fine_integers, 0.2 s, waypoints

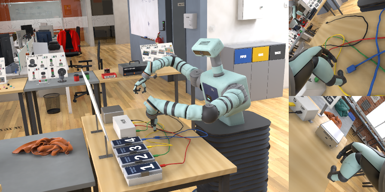R 498 -331 131, 0 0 -100, 100 0 0, 14, tips 14 21 90, 14 58 91, 6 36 62. L 550 129 46, 1 5 -100, 20 98 5, 16, tips 14 -19 91, 14 -59 92, 5 -36 62. Base. Camera 1010 1603 696, -26 -92 -28, -96 28 -5
49823,-33123,13093,-22217,-22125,-5,1400,1396,2054,9020,1413,5790,9141,567,3639,6224,55031,12856,4594,3155,31234,796,1554,1392,-1947,9056,1417,-5895,9158,517,-3628,6249,0,0,0

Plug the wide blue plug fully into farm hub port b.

49842,-33116,13084,-22216,-22125,-8,1375,1402,2033,9021,1388,5793,9133,566,3640,6235,54761,13034,4050,3701,31175,803,1443,1392,-2047,9056,1417,-5695,9158,518,-3628,6194,6,9,4
